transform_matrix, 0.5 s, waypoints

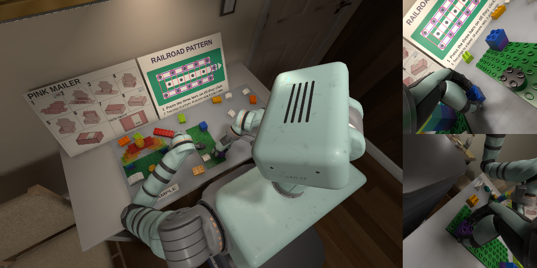R 281 -39 38, 0 0 -100, 3 100 0, 26, tips 13 18 105, 18 57 105, 3 57 105. L 410 89 25, 0 0 -100, -98 18 0, 29, tips 13 -18 105, 17 -59 106, 3 -60 106. Base. Camera 35 232 798, 42 -28 -86, -50 -86 4
right matrix: -1.000 0.031 -0.001 0.281 0.031 1.000 -0.004 -0.039 0.001 -0.004 -1.000 0.038; gripper: 0.026; thumb: 0.013 0.018 0.105; index: 0.018 0.057 0.105; middle: 0.003 0.057 0.105
left matrix: -0.177 -0.984 0.002 0.410 -0.984 0.177 -0.003 0.089 0.003 -0.003 -1.000 0.025; gripper: 0.029; thumb: 0.013 -0.018 0.105; index: 0.017 -0.059 0.106; middle: 0.003 -0.060 0.106
base: 0.000 0.000 0.000

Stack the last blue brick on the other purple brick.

right matrix: -1.000 0.024 -0.002 0.281 0.024 1.000 -0.003 -0.039 0.002 -0.004 -1.000 0.032; gripper: 0.012; thumb: 0.014 0.036 0.101; index: 0.017 0.045 0.102; middle: 0.003 0.051 0.104
left matrix: -0.177 -0.984 0.002 0.410 -0.984 0.177 -0.004 0.089 0.003 -0.003 -1.000 0.026; gripper: 0.011; thumb: 0.016 -0.051 0.091; index: 0.017 -0.037 0.097; middle: 0.003 -0.048 0.101
